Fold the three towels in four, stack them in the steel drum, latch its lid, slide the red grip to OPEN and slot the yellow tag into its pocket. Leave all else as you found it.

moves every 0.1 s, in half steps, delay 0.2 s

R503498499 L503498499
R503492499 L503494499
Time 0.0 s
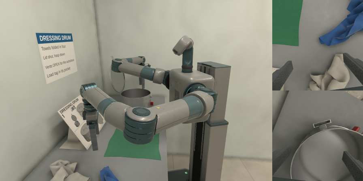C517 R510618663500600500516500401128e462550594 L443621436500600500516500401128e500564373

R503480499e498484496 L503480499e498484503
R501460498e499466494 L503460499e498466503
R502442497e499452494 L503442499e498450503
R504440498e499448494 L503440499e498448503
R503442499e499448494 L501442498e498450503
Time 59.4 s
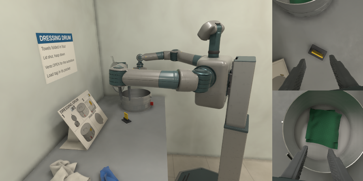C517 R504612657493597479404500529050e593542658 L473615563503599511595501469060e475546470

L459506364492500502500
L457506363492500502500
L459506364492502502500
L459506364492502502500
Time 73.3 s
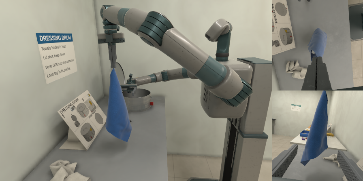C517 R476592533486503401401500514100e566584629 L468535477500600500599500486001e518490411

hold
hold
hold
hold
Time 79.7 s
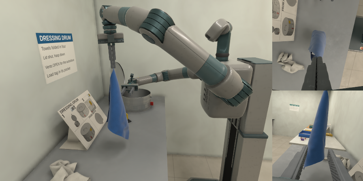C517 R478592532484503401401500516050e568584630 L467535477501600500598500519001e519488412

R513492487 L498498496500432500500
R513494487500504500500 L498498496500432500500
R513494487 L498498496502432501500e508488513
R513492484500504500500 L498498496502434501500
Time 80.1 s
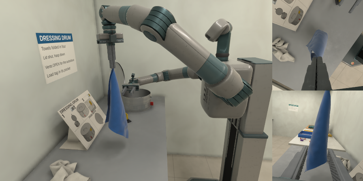C517 R479591530482503402402500518050e569584631 L466535476500600499583500556001e521487413

R513492484 L499498494502434501500
R513492484502504501500 L497498493500432500500
R512492486 L496498495500432500500
R512492486 L496498495500432500500
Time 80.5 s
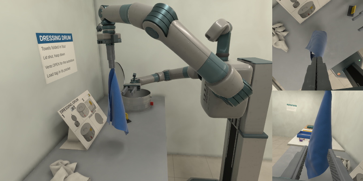C517 R481590528480503402402500520050e571584632 L465535476500600500551500586001e523484414

R512492486500502500500 L498498496500432500500
R512494486500504500500 L498498496499432502500e508490520
R512494486 L498498496499432502500
R513492487500504500500 L498498496499432502500
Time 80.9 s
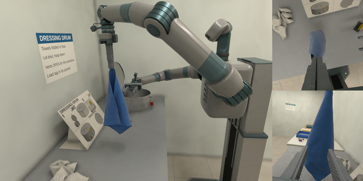C517 R483589526478503402402500522050e572583633 L464535476500600500514500599001e524482416

R513492487 L498498496502432501500
R512492486500504500500 L498500496502434501500
R513492484e501492503 L496498495502434501500
R513492484 L498498496500432500500e494504513
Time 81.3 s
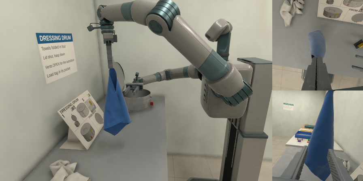C517 R485588524477503403403500523050e573583634 L464535476500600500479500598001e526480418

R513492487500502500500 L498496496500432500500
R513494487500504500500 L498498496500432500500
R512494486 L496498495500432500500e491510506
R513492484500504500500 L499498494500432500500
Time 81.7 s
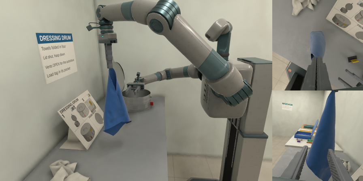C517 R486587522475503403403500525050e574581634 L463535476500600500439500579001e527479419

R512492486 L499498494500432500500
R512492486500502500500 L496500495500432500500e491512506
R512494489500502500500 L498498496500436500500
R509494489 L499498497500454500500
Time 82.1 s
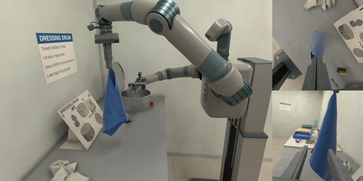C517 R488586520473503404404500527050e575581635 L462535475500600500413500550001e526480420

L501498496
hold
hold
hold
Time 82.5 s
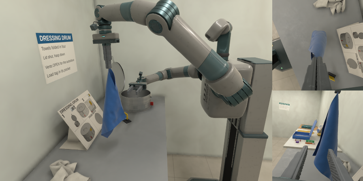C517 R489586519472503404404500528050e576581635 L461535475500600500405500531001e526480420

hold
hold
hold
R502498497 L503498495
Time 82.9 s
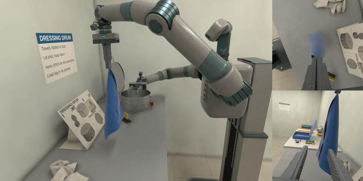C517 R489586519472503404404500528050e576581635 L461535475500600500405500531001e526480420

hold
hold
hold
hold
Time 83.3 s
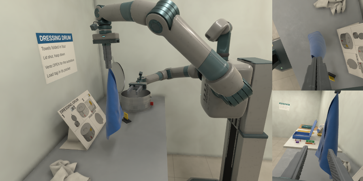C517 R489586519472503404404500528050e575581635 L461535475500600500405501532001e526480420

hold
hold
hold
hold
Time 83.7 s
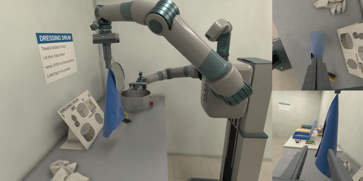C517 R489586519472503404404500528050e575581635 L461535475500600500405500532001e526480420

hold
hold
hold
hold
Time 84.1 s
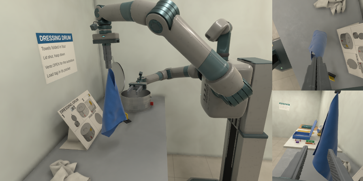C517 R489586519472503404404500528050e575581635 L461535475500600500405500532001e526480420

hold
hold
hold
hold
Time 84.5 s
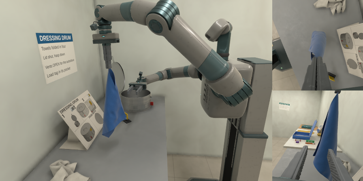C517 R489586519472503404404500528050e575581635 L461535475500600500405500532001e526480420

hold
hold
hold
hold
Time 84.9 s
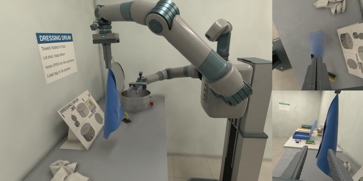C517 R489586519472503404404500528050e575581635 L461535475500600500405500532001e526480420

hold
hold
hold
hold
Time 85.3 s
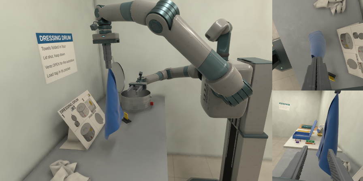C517 R489586519472503404404500528050e575581635 L461535475500600500405500532001e526480420

hold
hold
hold
hold
